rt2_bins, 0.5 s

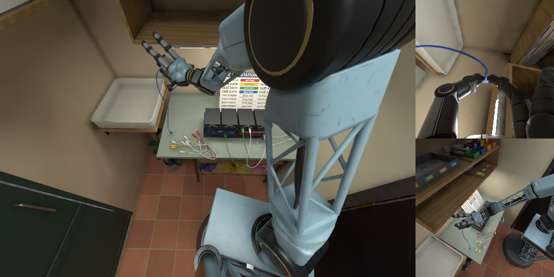R 582 620 503, 33 93 -13, -7 17 98, 10, tips 0 -16 174, 30 121 160, 0 17 177, -30 126 155. Base. Camera 8 225 896, 53 16 -83, 28 -96 0

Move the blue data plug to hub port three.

0 136 87 56 92 161 115 255 128 128 128 128 128 128 128 128 128 128 128 128 128 128 128
